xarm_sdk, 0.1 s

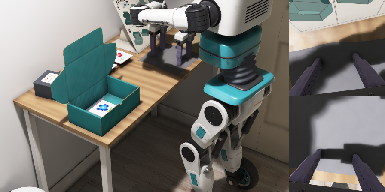R 322 -29 13, 0 0 -100, 15 -99 0, 75. L 484 -4 13, 1 0 -100, 16 -99 0, 75. Base. Camera -884 1458 1106, 58 -58 -57, -71 -71 0
right.set_servo_cartesian([322.3, -28.9, 13.1, 180.0, -0.2, 8.9])
right.set_gripper_position(499)
left.set_servo_cartesian([484.0, -4.3, 13.1, 180.0, -0.3, 9.0])
left.set_gripper_position(500)
base.move(0.0, 0.0, 0.0)

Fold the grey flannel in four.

right.set_servo_cartesian([322.3, -28.9, 10.1, 180.0, -0.2, 8.9])
right.set_gripper_position(433)
left.set_servo_cartesian([484.1, -4.3, 9.1, 180.0, -0.2, 9.0])
left.set_gripper_position(433)
base.move(-0.3, 0.0, 0.0)
